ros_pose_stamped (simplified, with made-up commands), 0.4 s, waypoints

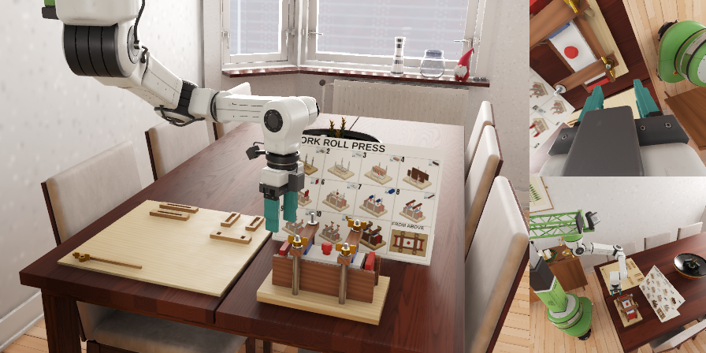R 598 -208 197, 0 -1 -100, -100 0 0, 56. Base. Camera -344 -820 694, 77 54 -33, 58 -82 2
pose: {position: {x: 0.5975, y: -0.2078, z: 0.1967}, orientation: {x: 0.707, y: -0.708, z: 0.002, w: 0.003}}
gripper: {position: 0.0561}
base: {forward: 0.0000, left: 0.0000, turn_left: 0.000}

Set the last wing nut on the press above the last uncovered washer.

pose: {position: {x: 0.5621, y: -0.0887, z: 0.1823}, orientation: {x: 0.849, y: -0.529, z: 0.002, w: 0.000}}
base: {forward: 0.0000, left: 0.0000, turn_left: -0.001}
